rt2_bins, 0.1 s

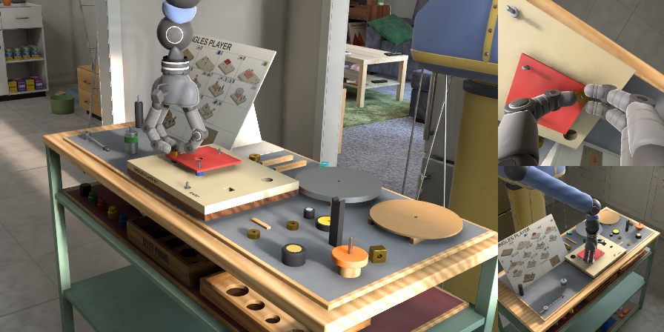R 826 -297 76, 1 -1 -100, 41 -91 1, 12, tips 0 -18 159, 15 14 160, -15 18 161. Base. Camera 1512 808 500, -60 -73 -33, -78 62 3

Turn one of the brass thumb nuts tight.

0 128 128 127 128 128 90 237 128 128 128 128 127 128 128 128 128 128 128 128
